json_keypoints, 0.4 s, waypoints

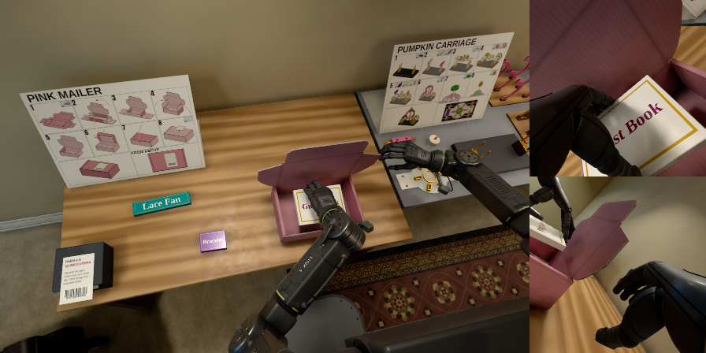R 529 -219 108, 31 58 -76, 36 67 65, 48, tips 13 9 105, 18 70 105, 3 70 105, -11 70 102, -23 71 92. L 438 22 105, 17 1 -98, -98 2 -17, 81, tips 12 16 101, 18 -93 103, 4 -92 104, -10 -92 101, -24 -85 88. Base. Camera 176 286 925, 41 -14 -90, -20 -98 6
{"right": {"points": [492.6, -287.9, 199.1, 517.1, -241.4, 86.0, 541.6, -196.2, 130.3], "thumb": [12.5, 9.2, 104.5], "index": [18.2, 69.7, 105.1], "middle": [3.3, 69.7, 105.1], "ring": [-10.9, 70.2, 102.2], "little": [-23.4, 71.2, 92.1]}, "left": {"points": [416.7, 21.8, 222.9, 388.1, 23.5, 96.0, 487.1, 21.3, 113.5], "thumb": [12.0, 15.9, 101.1], "index": [18.1, -93.3, 102.5], "middle": [3.8, -92.0, 104.0], "ring": [-10.0, -92.2, 101.0], "little": [-23.8, -84.6, 87.6]}, "base": [0.0, 0.0, 0.000]}

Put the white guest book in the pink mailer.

{"right": {"points": [492.4, -287.2, 199.1, 516.9, -240.6, 86.1, 541.5, -195.5, 130.4], "thumb": [12.6, 9.2, 104.5], "index": [18.1, 69.9, 105.5], "middle": [3.4, 69.5, 105.7], "ring": [-10.9, 70.4, 102.2], "little": [-22.9, 71.0, 92.1]}, "left": {"points": [416.2, 15.7, 222.9, 388.4, 17.3, 95.8, 487.3, 15.0, 113.9], "thumb": [10.0, -8.1, 105.1], "index": [17.7, -73.6, 107.9], "middle": [4.8, -81.0, 106.0], "ring": [-9.5, -86.0, 102.8], "little": [-23.8, -84.9, 87.9]}, "base": [-0.1, 0.0, 0.000]}
